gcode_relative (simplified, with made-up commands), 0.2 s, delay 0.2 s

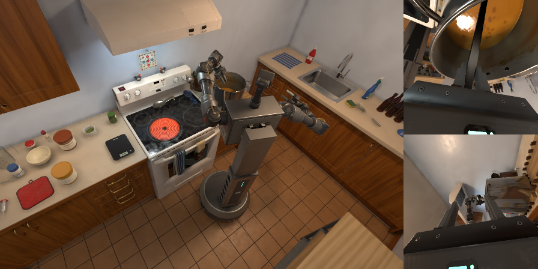R 418 -532 1174, 70 64 32, 29 16 -95, 60. L 598 -8 1219, -27 -50 -83, 66 -72 22, 21. Base. Camera -791 603 2302, 60 -20 -78, -22 -97 7

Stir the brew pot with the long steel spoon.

T2 G91 G1 X-17.5 Y-21.6 Z-0.4 A-6.2 B4.5 C-1.6 S0.0
